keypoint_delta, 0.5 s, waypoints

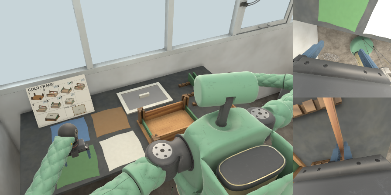R 574 1157 1359, 0 100 0, 92 0 39, 12. L -383 1002 722, 0 100 0, 92 0 39, 110. Base. Camera 1235, -2 63 77, 100 3 0

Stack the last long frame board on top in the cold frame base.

R493394498512500505490500497 L500500500500500500500500500 B500500500
